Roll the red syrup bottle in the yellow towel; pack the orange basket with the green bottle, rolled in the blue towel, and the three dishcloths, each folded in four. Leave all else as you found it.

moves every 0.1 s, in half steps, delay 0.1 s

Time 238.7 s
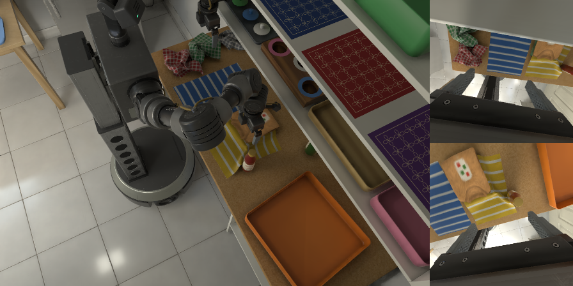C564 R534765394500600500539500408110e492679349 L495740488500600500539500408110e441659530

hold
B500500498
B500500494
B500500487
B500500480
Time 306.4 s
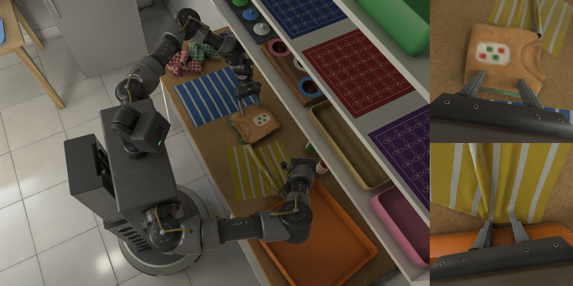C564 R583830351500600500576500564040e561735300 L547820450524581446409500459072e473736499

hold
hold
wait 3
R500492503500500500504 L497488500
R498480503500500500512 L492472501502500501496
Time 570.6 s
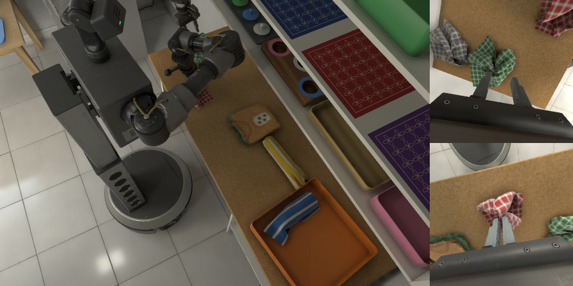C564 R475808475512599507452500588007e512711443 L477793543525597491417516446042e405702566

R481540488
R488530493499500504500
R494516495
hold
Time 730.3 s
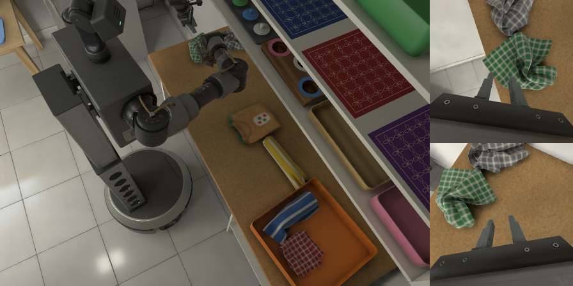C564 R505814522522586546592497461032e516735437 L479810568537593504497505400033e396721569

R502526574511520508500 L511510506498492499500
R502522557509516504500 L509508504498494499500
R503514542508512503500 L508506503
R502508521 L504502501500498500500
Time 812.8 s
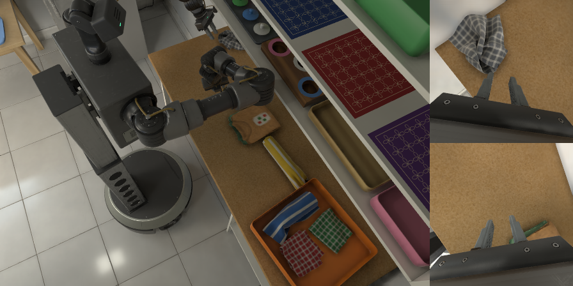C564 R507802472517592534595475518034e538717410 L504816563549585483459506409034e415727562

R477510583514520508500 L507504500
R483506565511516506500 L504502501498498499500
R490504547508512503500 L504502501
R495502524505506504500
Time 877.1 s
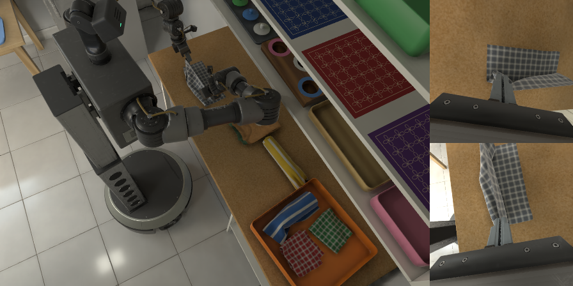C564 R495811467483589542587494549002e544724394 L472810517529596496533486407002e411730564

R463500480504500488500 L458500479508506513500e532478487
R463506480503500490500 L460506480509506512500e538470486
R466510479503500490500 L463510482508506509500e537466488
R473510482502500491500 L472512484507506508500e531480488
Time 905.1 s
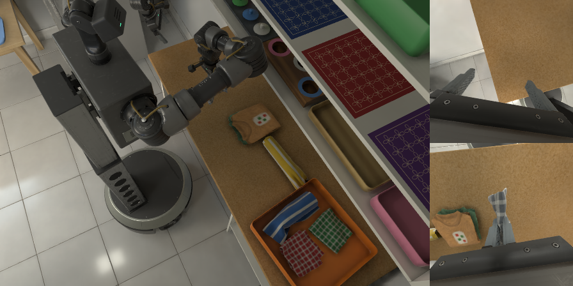C564 R501789467506600504442500581008e529694421 L444794546542590509498511401110e365711570

R536496465
R529498474500498500500
R522498481500498500500e510492477
hold
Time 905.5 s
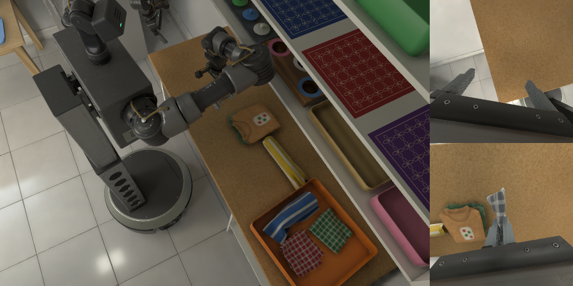C564 R509789460507600504440501580008e534693412 L444794546542590509498511401110e365711570

hold
R500500500
hold
hold
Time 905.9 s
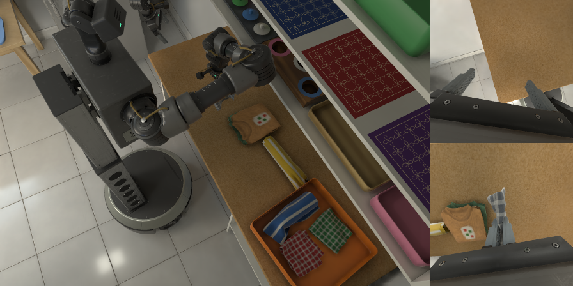C564 R509789460507600504440501580008e534692411 L444794546542590509498511401110e365711570

hold
hold
hold
hold
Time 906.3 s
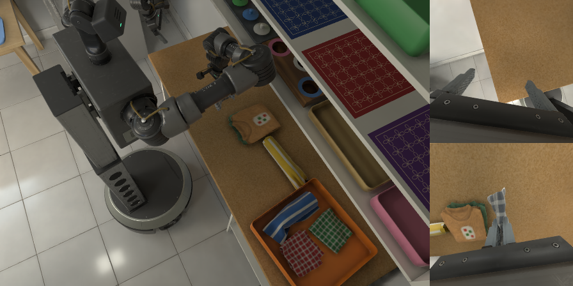C564 R509789460507600504440501580008e534692411 L444794546542590509498511401110e365711570

hold
hold
hold
hold
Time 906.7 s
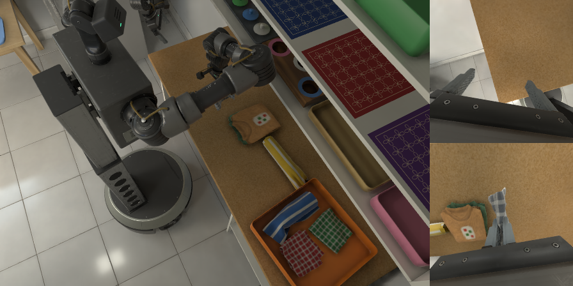C564 R509789460507600504440501580008e534692411 L444794546542590509498511401110e365711570

hold
hold
hold
hold
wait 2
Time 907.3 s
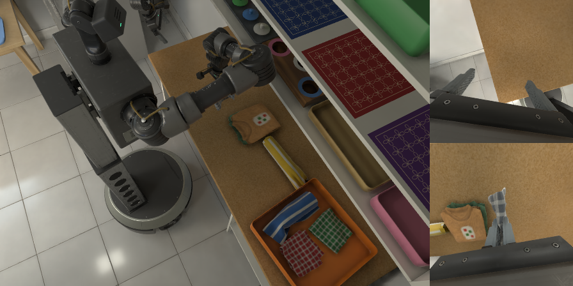C564 R509789460507600504440501580008e534692411 L444794546542590509498511401110e365711570

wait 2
R507498488500498500500
R515498474500496500500
R527498458501494498500
R534498445500494497500
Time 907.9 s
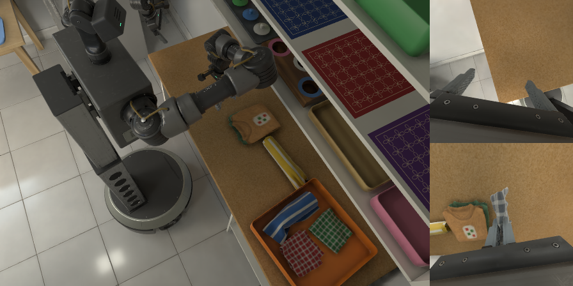C564 R512788455507600505438501579008e536692407 L444794546542590509498511401110e365711570

R541496433500492497500
R544496425500492497500
R546496422501492496500
R546496422501490496500e520490407
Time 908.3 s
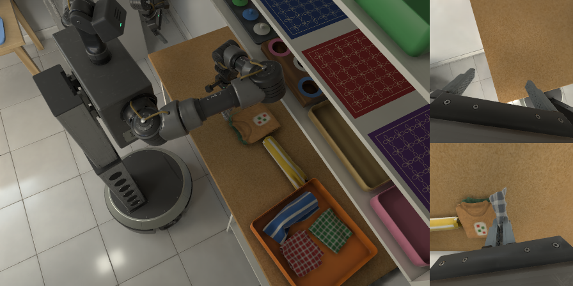C564 R519788443509599505435502576008e540691395 L444794546542590509498511401110e365711570

R546496419500490497500
R543496420500492497500
R543496420500492497500
R542496421500490497500
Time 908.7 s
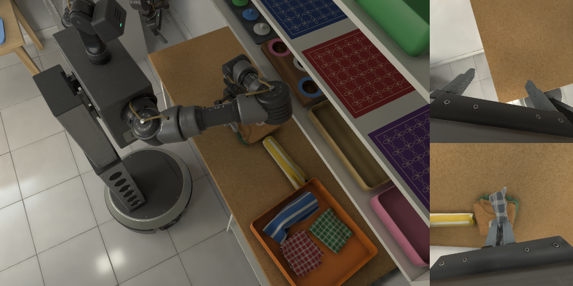C564 R529787425511599506430503571008e544691371 L444794546542590509498511401110e365711570

R543496420501488496500
R541496418499488494500e493506397
R541498418499486492500e487508400
R540496420499486492500e481508406
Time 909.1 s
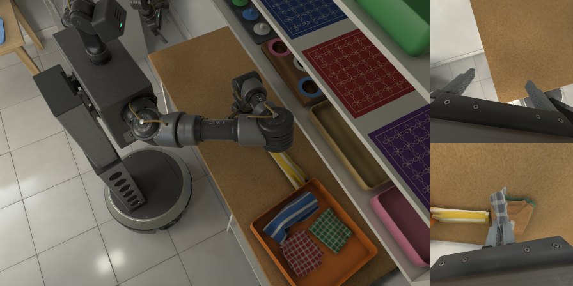C564 R537786411513599507425505565008e543693355 L444794546542590509498511401110e365711570

R541498418499484492500
R541496418497484490500
R541498418497484490500
R541496418498486489500
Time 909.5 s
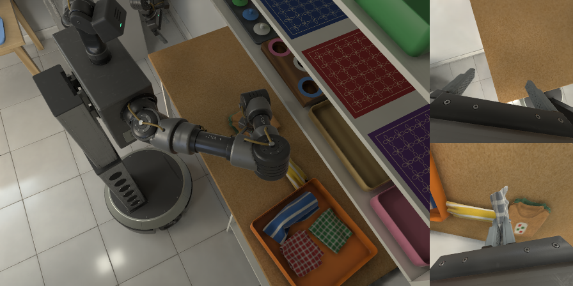C564 R546786393519598508417511555008e537697331 L444794546542590509498511401110e365711570

R540498417499486492500
R537496418497484490500
R538496416497486490500
R537496418496488489500
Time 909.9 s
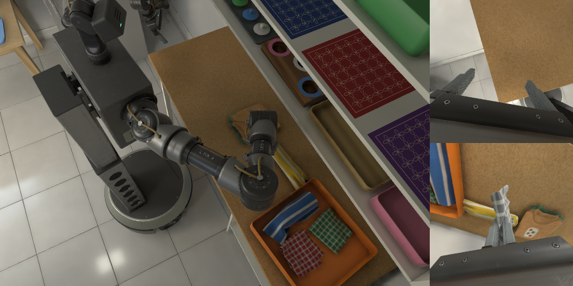C564 R553785378524597510413517547008e530703316 L444794546542590509498511401110e365711570

R537494415496492489500
R533492422493494490500
R520496450
R508498479
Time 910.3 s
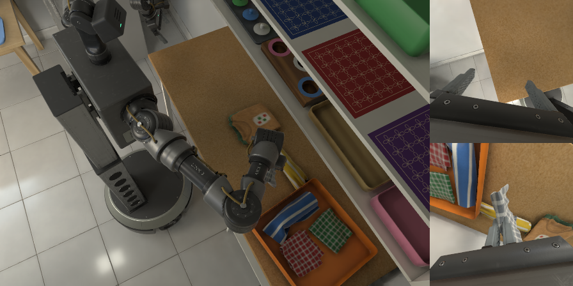C564 R560784362530595508412524542008e519711302 L444794546542590509498511401110e365711570

hold
R500498503
hold
hold
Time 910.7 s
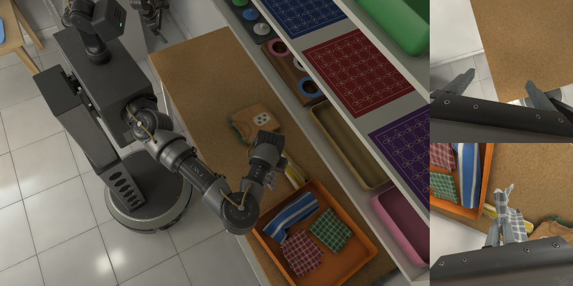C564 R560784361530595507412524542008e518712301 L444794546542590509498511401110e365711570

hold
hold
hold
hold
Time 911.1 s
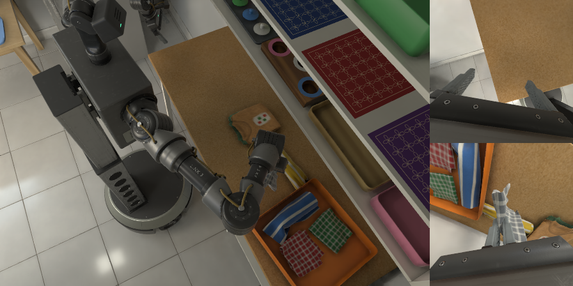C564 R560784361530595507412524542008e518712301 L444794546542590509498511401110e365711570

R512498467499498494500
R523494432496496489500
R530494410494496488500
R533492410494496488500
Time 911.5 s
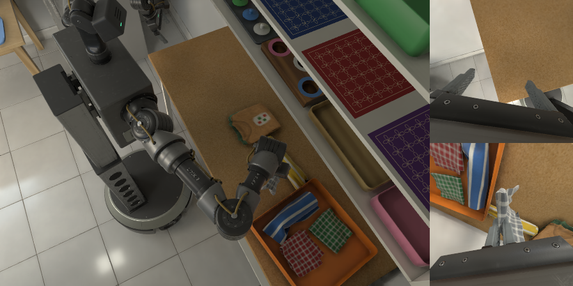C564 R563783353534594506413529540008e514715297 L444795546542590509498511401110e365711570

R535494414493496490500
R535492416491496488500e456516469
R535494416491502488500e461506476
R536496412493506490500e464496478
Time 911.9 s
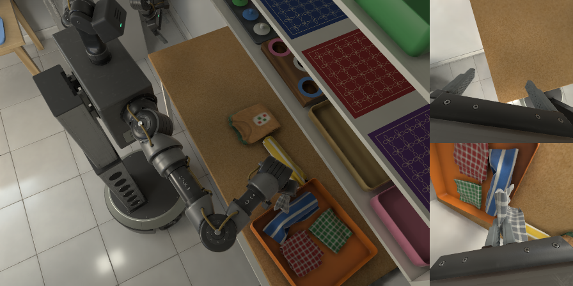C564 R570782335541591503414537536006e504721290 L444794546542590509498511401110e365711570

R539498412494512491495e472490481
R540500410494516491500
R543502412494518491500
R546500412494520491500
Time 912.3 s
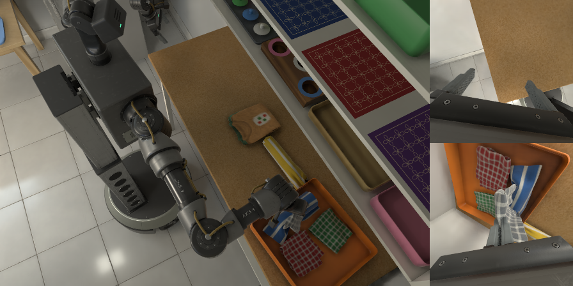C564 R579782315547588494421544542003e497720285 L444794546542590509498511401110e365711570

R545502411494520491500
R545504411494520491500
R544504415494518491500
R545504421494518491500e510504507
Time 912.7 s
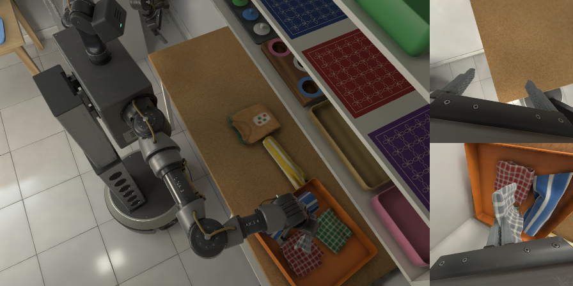C564 R587782299550586486428549549003e497720285 L444794546542590509498511401110e365711570

R545506424494520491500
R545506431494520491500
R542510434490522493500
R545512441489526494500
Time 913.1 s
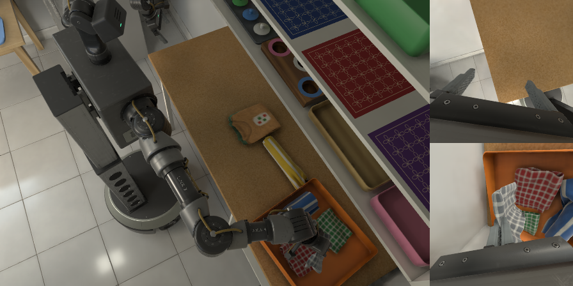C564 R597784282552582475440556557003e501719288 L444794546542590509498511401110e365711570

R545522446488528493500
R546530452488528493500
R539536462490526497500
R532538471492522501500
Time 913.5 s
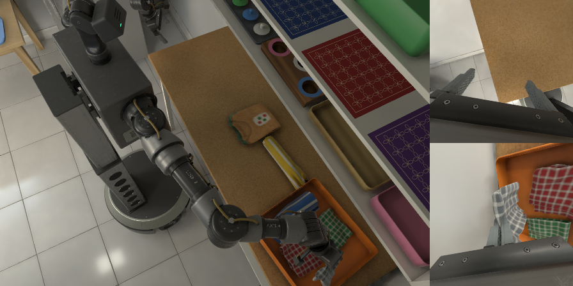C564 R604788273548578461451561562003e509718293 L444794546542590509498511401110e365711570

R520538480492518504500
R513534490495512504500
R505522496498508503500
hold
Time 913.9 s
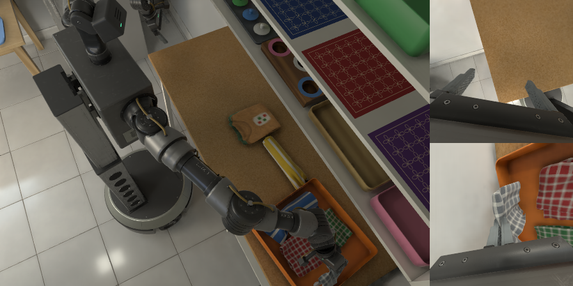C564 R608796269542577452456563564003e521719303 L444794546542590509498511401110e365711570

R499500502
hold
hold
hold
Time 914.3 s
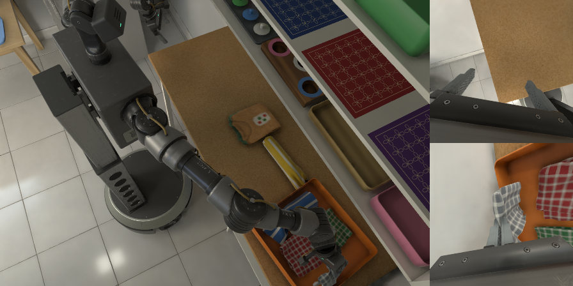C564 R608796269541578452457563564003e522720305 L444794546542590509498511401110e365711570

hold
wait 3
R498508503502500501500
R495516506502502504500
R492524511504504508500
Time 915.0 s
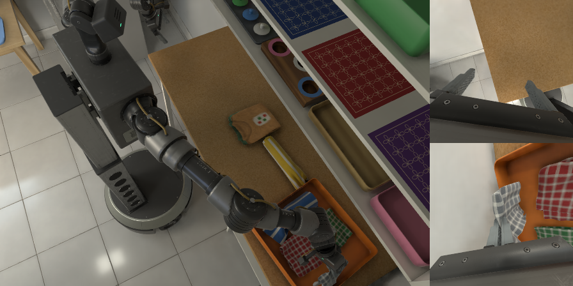C564 R608797269541578452456563565003e522720305 L444794546542590509498511401110e365711570

R491530516506504509500
R486534522507502510500
R481536528507502510500
R479536532507502510500
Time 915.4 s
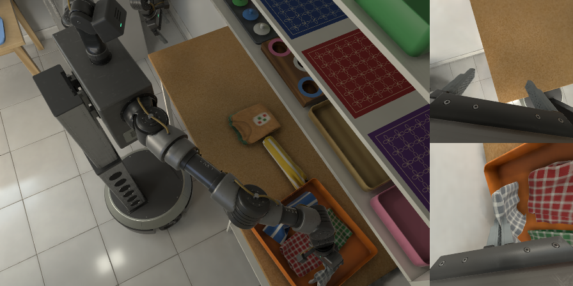C564 R606802272535582454454558568003e525721308 L444794546542590509498511401110e365711570

R476536532508502509500
R476534532508500506500
R478534533510500507500
R476536532510500507500
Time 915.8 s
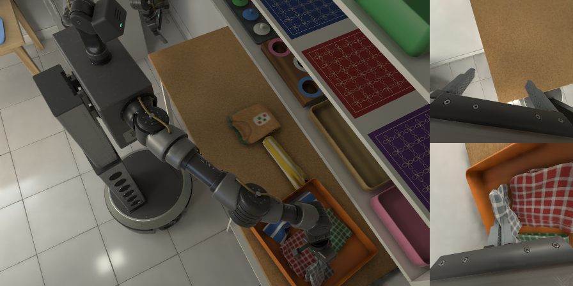C564 R601811279529586459451551571003e526723309 L444794546542590509498511401110e365711570

R476536532510500507500
R478534533510500507500
R478532533510500507500
R479530532509500504500
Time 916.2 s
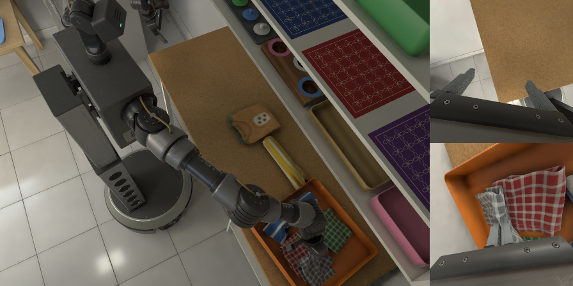C564 R597818286525590464449543574003e526725310 L444794546542590509498511401110e365711570

R480526527509500504500e500496500
R485518524506500505500e502496504
R490510517505500504500
R493506510
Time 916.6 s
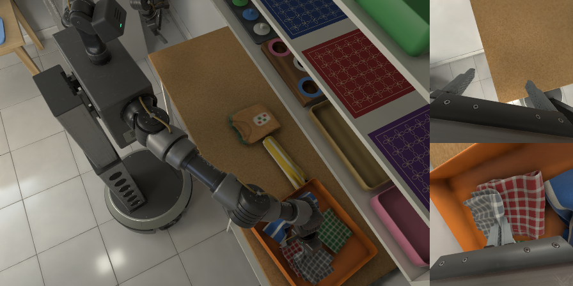C564 R593822291522592469447538576003e526725310 L444794546542590509498511401110e365711570

hold
hold
R500500500
hold
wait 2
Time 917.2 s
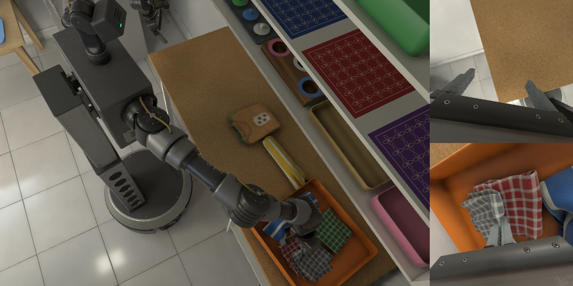C564 R593823292522593470447537576003e526725310 L444794546542590509498511401110e365711570

hold
R500500500500500500519
hold
hold
hold
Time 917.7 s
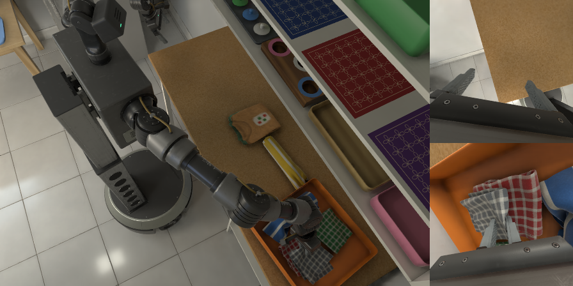C564 R593823291522593470447537576022e526725310 L444794546542590509498511401110e365711570

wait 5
R494500505502500501500
R489498512502500504500
R485498516502500504500
R487498518505500504500
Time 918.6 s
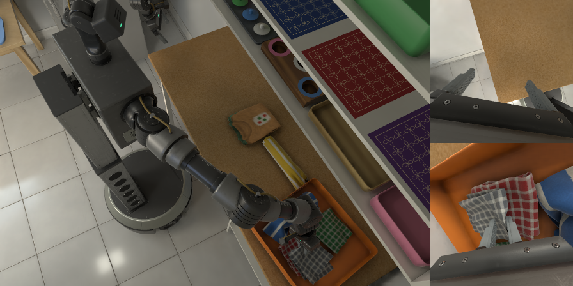C564 R591823293520593470447536577022e526724309 L444794546542590509498511401110e365711570

R485498516506500505500
R485496516508500506500
R485496516508500506500
R485496516509502504500
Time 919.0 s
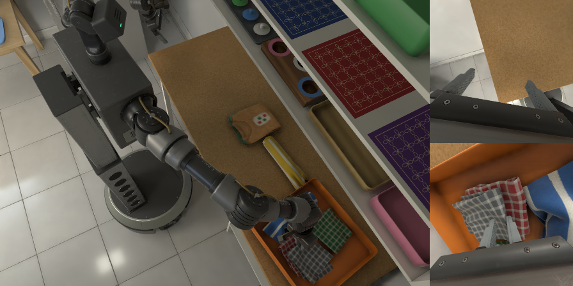C564 R588822296517595474445531578022e525724308 L444794546542590509498511401110e365711570

R487496518509500504500
R487496518508500506500
R488490513506500505500 L500500500
R488484509505500504500
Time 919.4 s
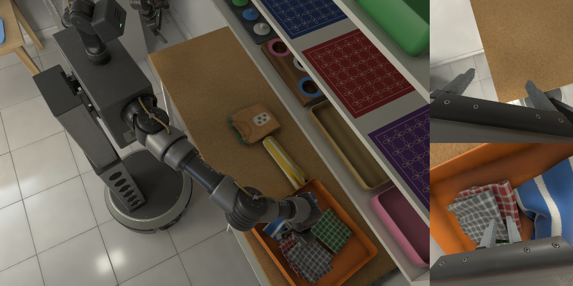C564 R586822300514597480445524580022e524723307 L444794546542590509498511401110e365711570

R492474504
R495464504
R498456499
R502456494498500499500
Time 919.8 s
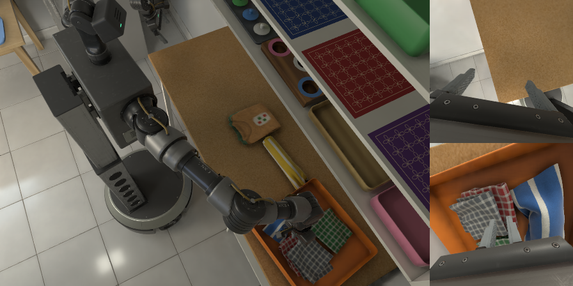C564 R584815301513597481444523580022e521720304 L444794546542590509498511401110e365711570

R502468494
hold
hold
hold
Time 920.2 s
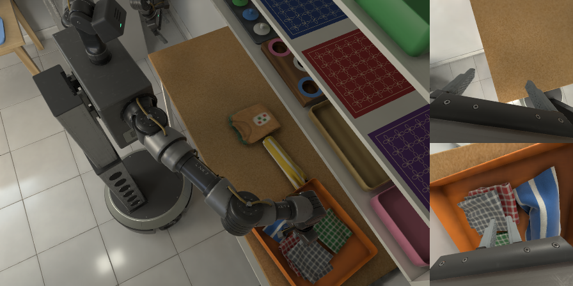C564 R584810300514597481445523580022e520719303 L444794546542590509498511401110e365711570

hold
R498486499500500497507
R496470499499502494522
R490454503500502493500
